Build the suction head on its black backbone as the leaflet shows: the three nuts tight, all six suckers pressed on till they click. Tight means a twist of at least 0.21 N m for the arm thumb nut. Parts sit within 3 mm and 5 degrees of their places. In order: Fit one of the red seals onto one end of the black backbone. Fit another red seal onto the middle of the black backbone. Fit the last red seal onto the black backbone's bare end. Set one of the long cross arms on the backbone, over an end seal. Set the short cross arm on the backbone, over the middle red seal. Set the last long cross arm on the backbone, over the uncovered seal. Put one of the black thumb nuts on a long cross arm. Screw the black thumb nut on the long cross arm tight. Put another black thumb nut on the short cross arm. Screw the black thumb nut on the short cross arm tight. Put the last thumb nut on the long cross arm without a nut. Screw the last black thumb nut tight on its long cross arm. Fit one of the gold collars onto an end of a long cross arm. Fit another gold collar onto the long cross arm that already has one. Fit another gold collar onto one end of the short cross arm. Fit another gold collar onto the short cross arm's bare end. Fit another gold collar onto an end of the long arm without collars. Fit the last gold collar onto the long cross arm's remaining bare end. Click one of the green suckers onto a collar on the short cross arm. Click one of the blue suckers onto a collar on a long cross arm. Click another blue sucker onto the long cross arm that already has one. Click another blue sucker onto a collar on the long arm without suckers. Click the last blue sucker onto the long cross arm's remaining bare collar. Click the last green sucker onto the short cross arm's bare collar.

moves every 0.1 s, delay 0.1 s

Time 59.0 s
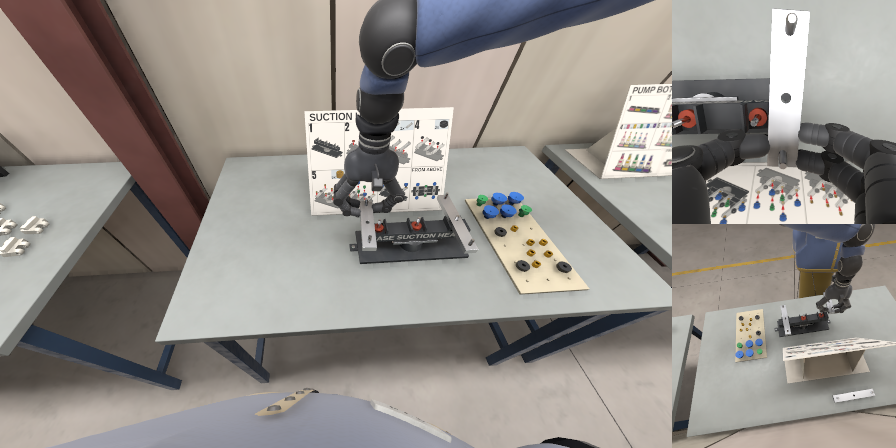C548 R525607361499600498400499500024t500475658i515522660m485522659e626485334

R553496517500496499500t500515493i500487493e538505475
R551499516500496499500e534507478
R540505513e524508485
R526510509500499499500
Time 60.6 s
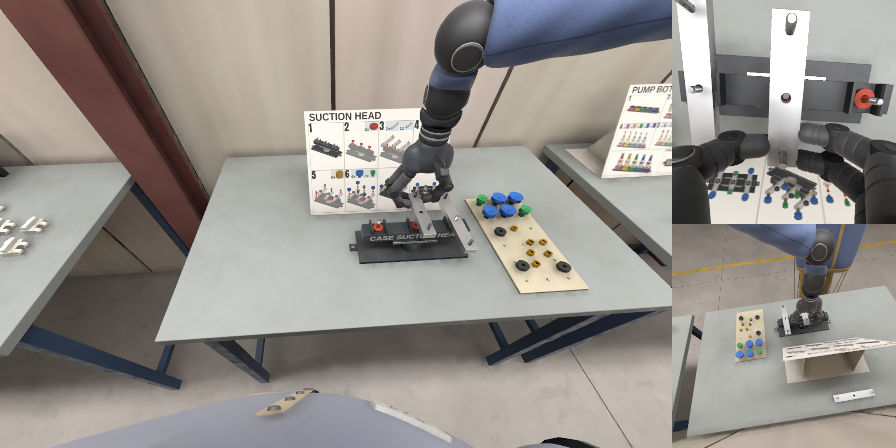C548 R552612370500600497400500493024t500475658i515522660m485522659e642490325

R499504499
R499504499
R498504499
R498503499
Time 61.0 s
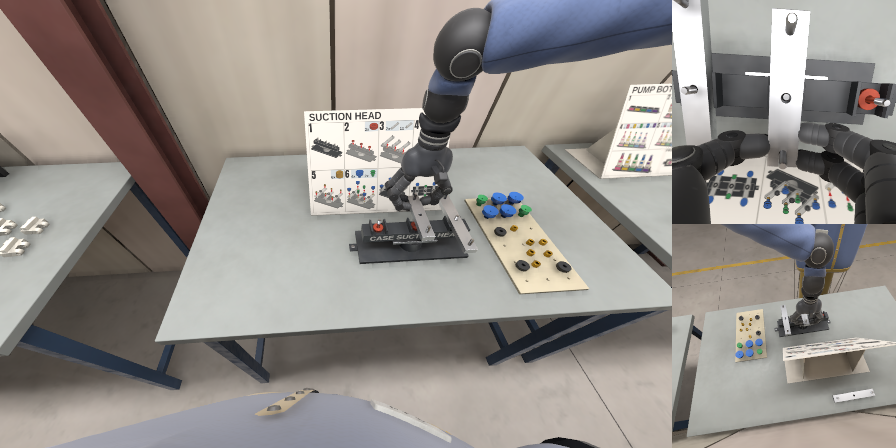C548 R552614370500600497400500493024t500475658i515522660m485522659e642492326

R499503499
R499503499
R499504499
R499504499t500515494i500486493
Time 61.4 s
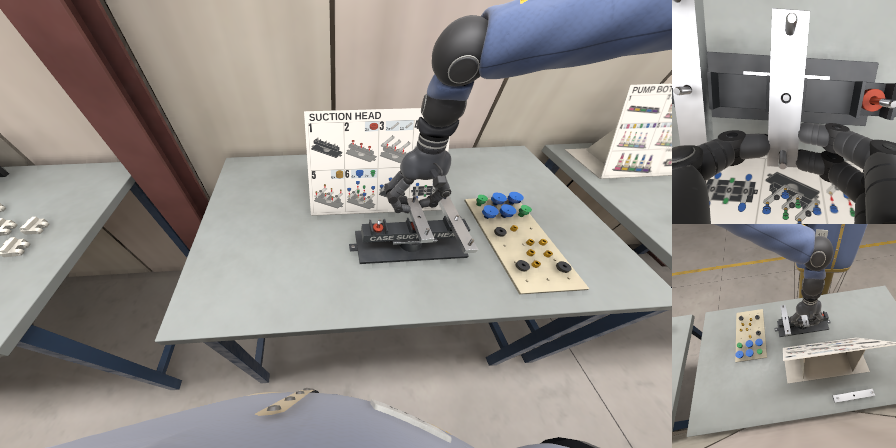C548 R552616370500600497400500493024t500475658i515522660m485522659e642493327

R499503499
R499503499
R499504499
R499504499
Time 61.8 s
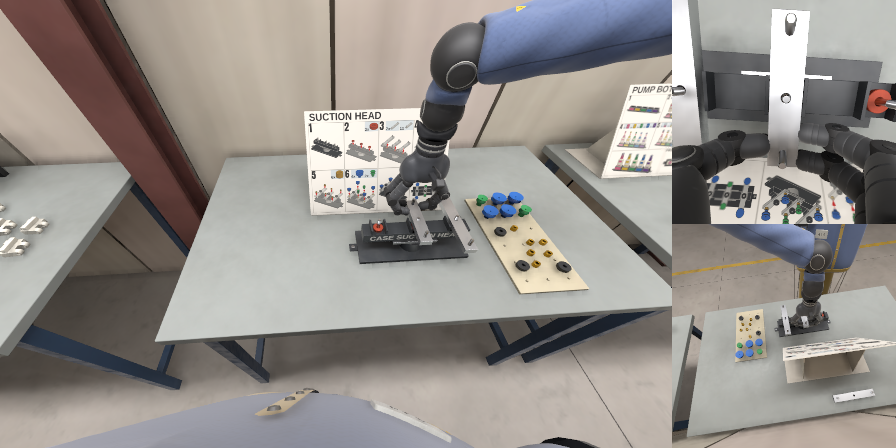C548 R552618370500600497400500493024t500475658i515522660m485522659e643495327

R499503499
R498501499
hold
hold
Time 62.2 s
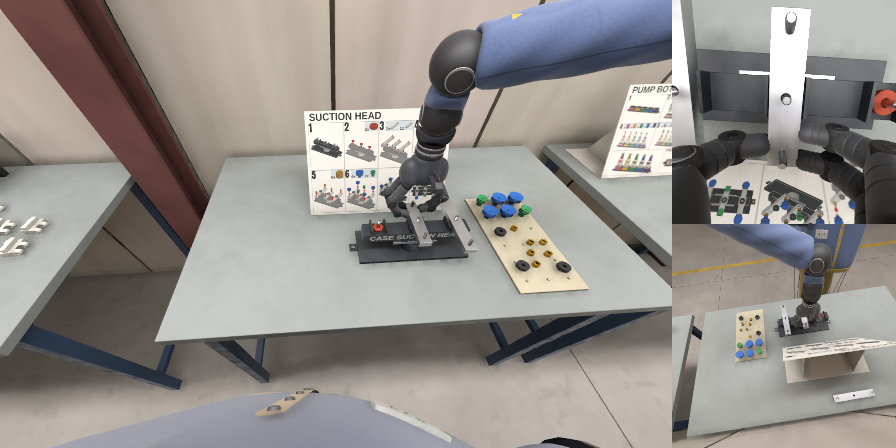C548 R552620370500600497400500493024t500475658i515522660m485522659e642495328

hold
R499499499t500508497i500493497m500493498
Rt500499500i500499500m500499500
Rt500498500i500501500m500501500
R499499499t500498500i500503500m500503500
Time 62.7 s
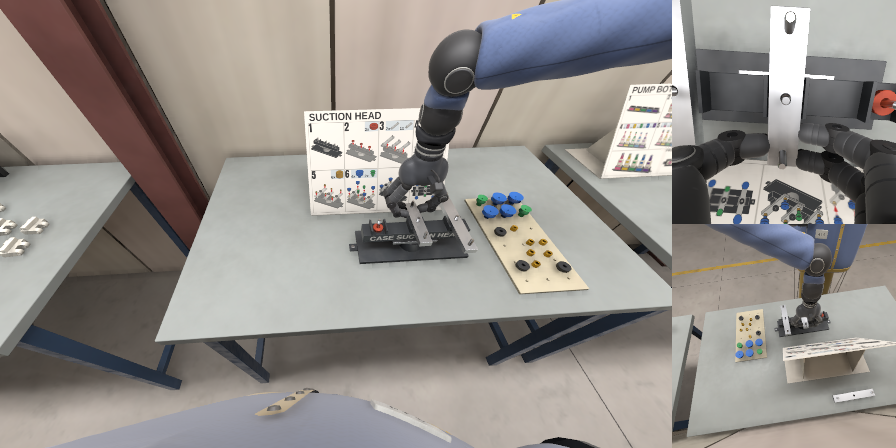C548 R552620370500600497400500493026t500474659i515522660m485522660e642496328

Rt500497500i500504500m500504500
Rt500495501i500506500m500506500
Rt500496500i500505500
Rt500498500
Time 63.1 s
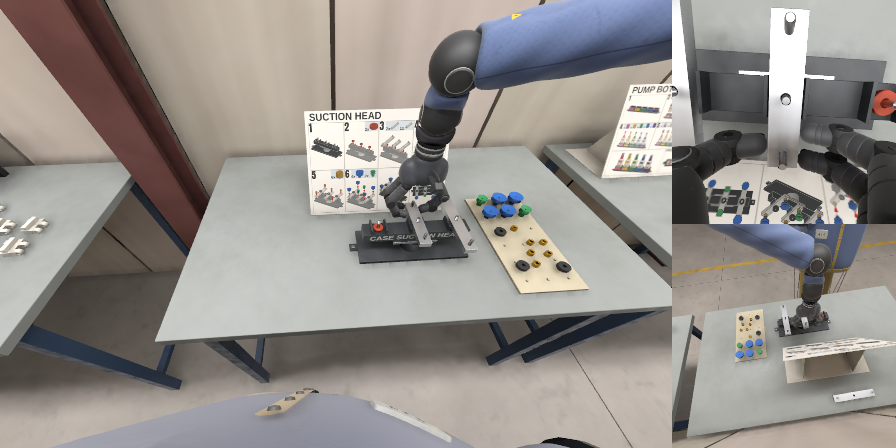C548 R552620370500600497400500493035t500470659i515527660m485527660e642496328

hold
hold
R499495499
R499488499e501493495
R499478500500501500500e501487492
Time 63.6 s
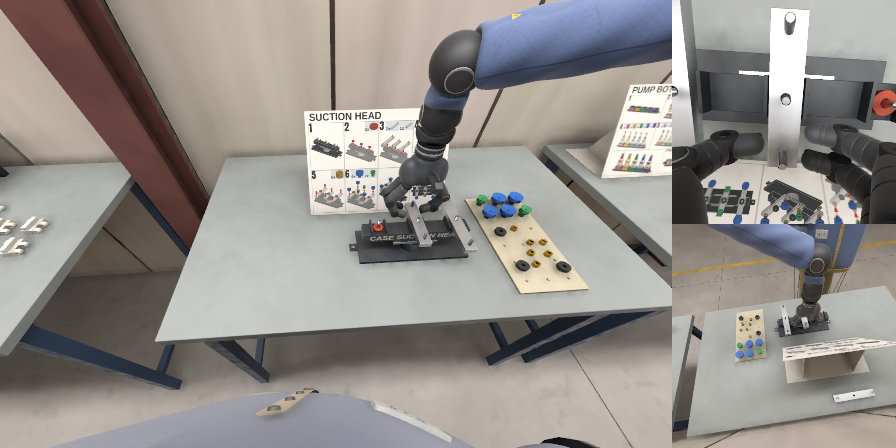C548 R552619370500600497400500493038t500469659i515529660m485529660e642494327

R498469500500504500500e501484490
R496458504500510500500t500494502i500508504m500508504e499481489
R492449509500516499500t500491509i500516516m500516516e493476490
R488443516500521499500t500484517i500512515m500512515
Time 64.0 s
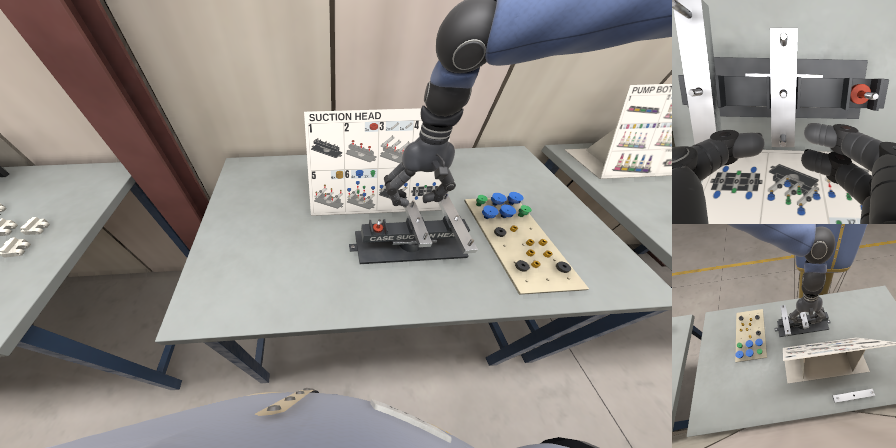C548 R551605371499600497400500503045t500466660i515533662m485533662e641485322

R484444522500524499500
R482447526501527499500t500493508i500505505m500505505e477478503
R480450528501528499500t500497503e467465499
R479454530500528499500t500499500e454449491
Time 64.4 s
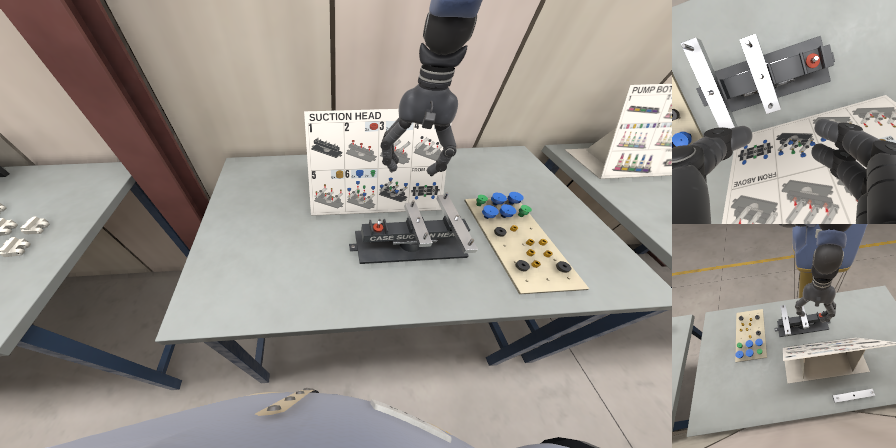C548 R545582380500600498408500539071t500452677i515546677m485546677e631473321

R477455534501530499500e446447489
R476458539501531499500e451467500
R475466544501530499500e454484512
R475477550501530500500t500499500e450490517
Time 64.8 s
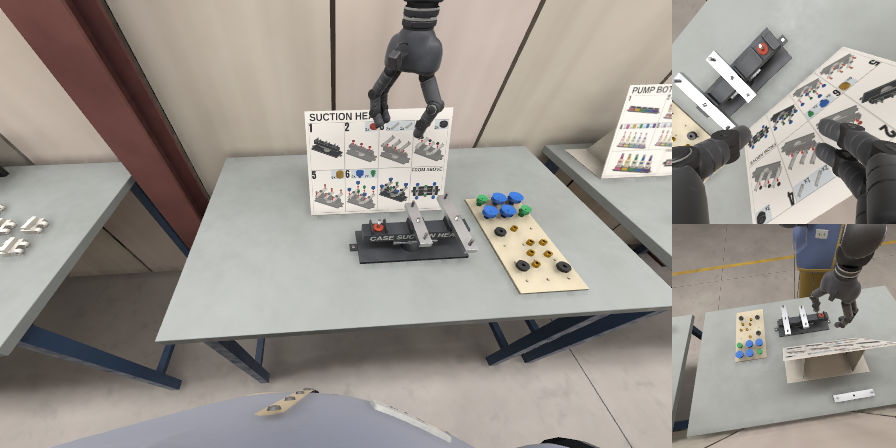C548 R536564396500600498433502574075t500451677i515548678m485548678e610457321

R474486553502529499500e449499523
R473492554502527499500e451511529
R473496554502525499500e451519533
R473498555502523500500e448522533
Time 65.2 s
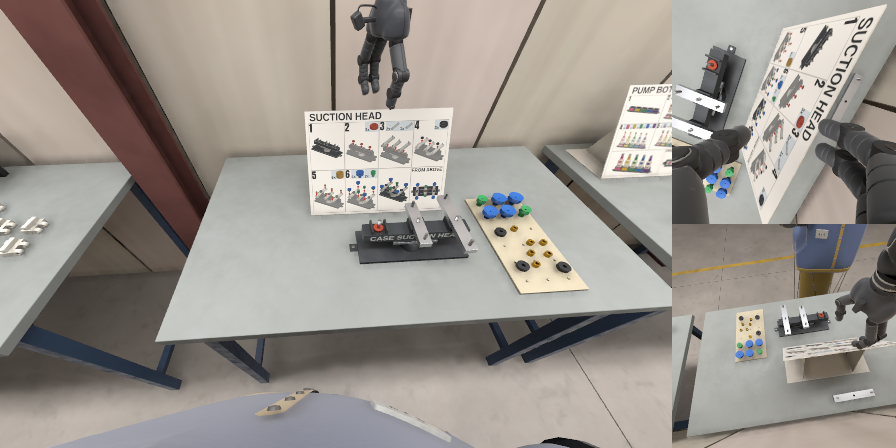C548 R525558418500600498469502595075t500450677i515548678m485548678e587459331

R473500555502519500500e442525532
R474502553502513499500
R475505550502506499500
R478512544e440533524
